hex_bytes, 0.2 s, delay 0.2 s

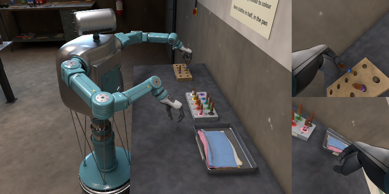R 133 724 959, 7 100 -3, 92 -7 -39, 20, tips 15 29 124, 21 64 125, 4 64 125. L 307 723 1683, 8 100 0, -100 8 -3, 2, tips 15 -34 124, 16 -57 126, 7 -44 64. Base. Camera 846, -1 52 85, 100 3 0

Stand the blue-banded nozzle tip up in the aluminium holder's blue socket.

800800800800800800C948008008008008008008008008008B37F27B3800800800FFF800800800800800800800800800800800800
